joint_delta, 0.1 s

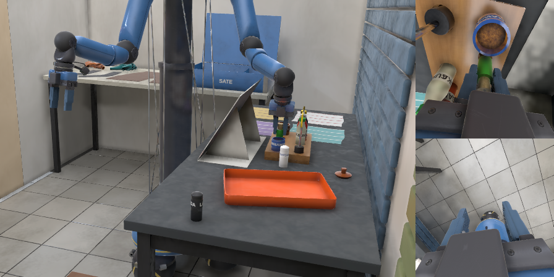R joints 56 16 91 0 -97 0, 356 -619 204, 10 -14 -99, -82 -57 0, 60. L joints -6 26 57 -5 -90 -33, 550 187 94, -12 10 -99, -63 -78 0, 27. Torso joints 841. Base. Camera 1956 -800 568, -86 41 -29, 42 91 4

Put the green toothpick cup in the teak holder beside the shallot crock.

L501501497500502500494 B500500500
